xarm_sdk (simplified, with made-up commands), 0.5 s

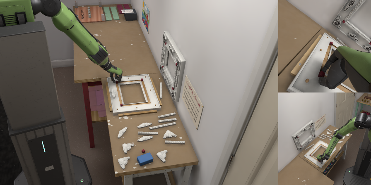R 215 -571 36, -1 1 -100, -27 -96 -1, 8, tips 15 30 124, 15 62 125, 6 45 63, -10 43 56. Base. Camera -1175 -65 1171, 69 -34 -64, -41 -91 3
arm.set_servo_cartesian([215.1, -570.9, 36.0, -179.7, 0.7, -15.7])
arm.set_gripper_position(74)
arm.move_thumb(14.8, 30.3, 123.8)
arm.move_index(15.5, 62.4, 125.5)
arm.move_middle(6.3, 44.7, 62.6)
arm.move_ring(-9.9, 43.1, 55.7)
base.move(0.0, 0.0, 0.0)

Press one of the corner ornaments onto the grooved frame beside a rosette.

arm.set_servo_cartesian([215.2, -571.0, 60.4, -181.4, 0.2, -15.7])
arm.set_gripper_position(76)
arm.move_thumb(14.9, 30.2, 123.8)
arm.move_index(14.9, 63.7, 125.5)
arm.move_middle(6.3, 43.5, 71.3)
arm.move_ring(-9.9, 40.7, 65.0)
base.move(-0.1, 0.0, 0.0)
